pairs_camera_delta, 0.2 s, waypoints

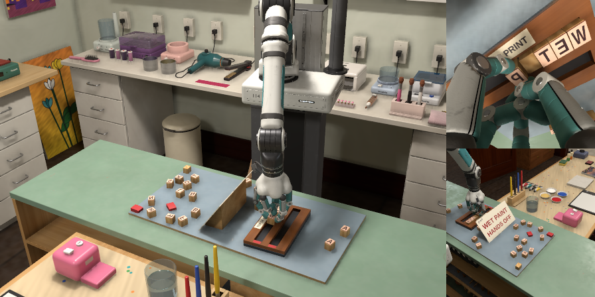R 151 198 1504, 8 88 47, 89 15 -42, 18, tips 0 -25 147, -14 4 119, 7 11 148, -7 11 148, 20 7 92. Base. Camera 927, -4 -89 -46

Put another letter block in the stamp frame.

position x=-1 y=+2 z=+3 rotation rx=-2.1 ry=+1.8 rz=-3.3 grip=-15 thumb thumb_x=+0 thumb_y=+8 thumb_z=-3 index index_x=-3 index_y=+1 index_z=-4 middle middle_x=-3 middle_y=-4 middle_z=-3 ring ring_x=+3 ring_y=-5 ring_z=-3 little little_x=+0 little_y=+0 little_z=+1 | base forward=+0 left=+0 turn_left=+0.0
